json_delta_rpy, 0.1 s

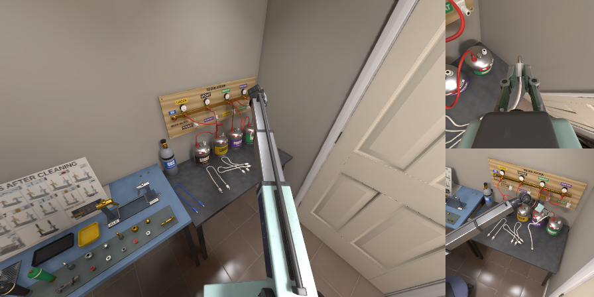R 1062 -206 449, 61 -54 -58, -32 -84 45, 14. Head -4 38. Camera 41 165 865, 78 -5 -62, -6 -100 0

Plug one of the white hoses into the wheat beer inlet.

{"arm": {"position": {"x": -1.8, "y": -0.4, "z": 1.4}, "rotation": {"roll": -5.4, "pitch": 0.1, "yaw": 5.0}, "grip": 0.00}}
